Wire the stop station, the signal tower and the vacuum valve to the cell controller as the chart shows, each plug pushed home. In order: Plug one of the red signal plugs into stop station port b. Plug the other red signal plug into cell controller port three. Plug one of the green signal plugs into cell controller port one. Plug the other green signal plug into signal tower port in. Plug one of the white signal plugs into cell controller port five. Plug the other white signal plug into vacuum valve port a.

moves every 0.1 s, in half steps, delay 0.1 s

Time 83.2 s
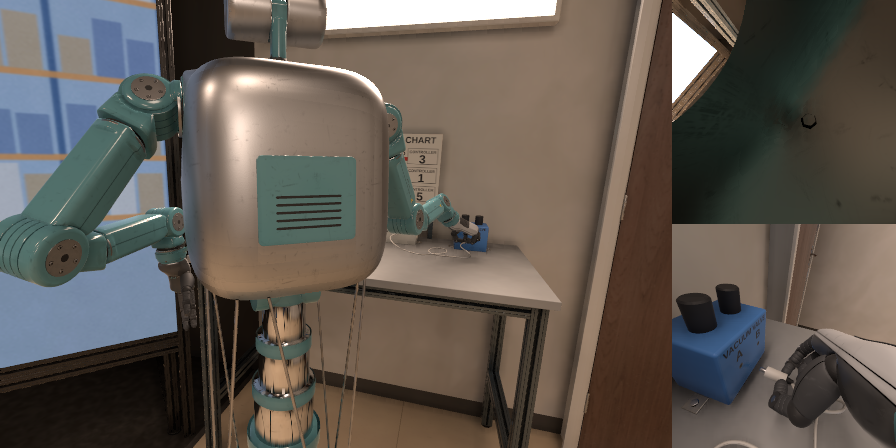C512 R625586587518584551595500467001t518535606i518557607m507545563e551549510 L419598446532577445525437426096t515512623i521394624m504394625e392541384

Rt502515492i503486492m500501499
Rt502511495i502490495m500501498
Rt502509495i502491495m500501499
R501500503
R505504512500498500500t501510495m500500501
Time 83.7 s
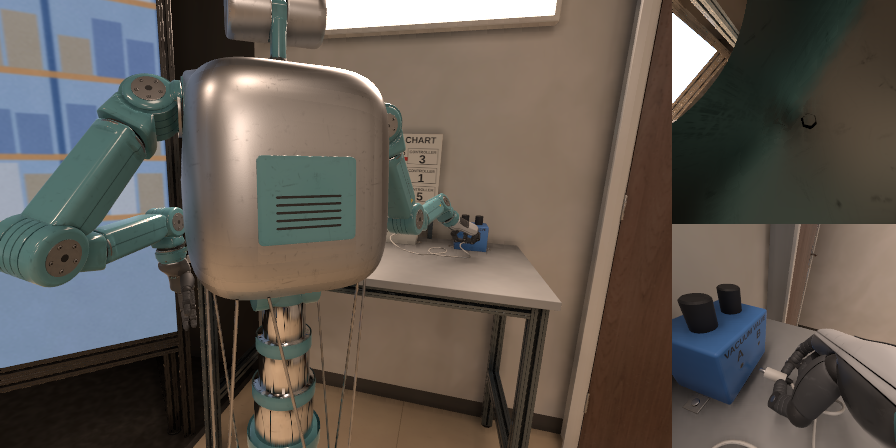C512 R625586587518584551594500467002t519534606i519557608m507546561e551549510 L419598446532577445525437426096t515512623i521394624m504394625e392541384

R506506522500496500500
R507504520
R504500516
R503500511
R502500508
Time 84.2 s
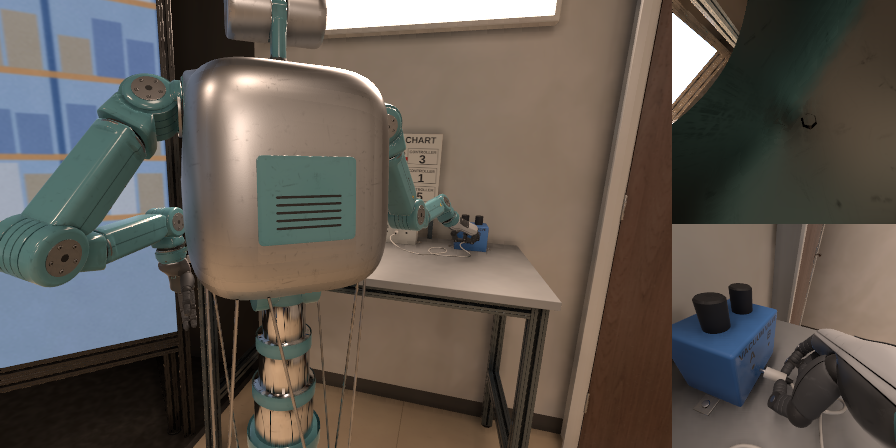C512 R626587592517584551595500469002t519534606i519558608m507546562e553546514 L419598446532577445525437426096t515512623i521394624m504394625e392541384

R503500511
R505500512
R503496511
R501494510
R501494514t501511495i501490494
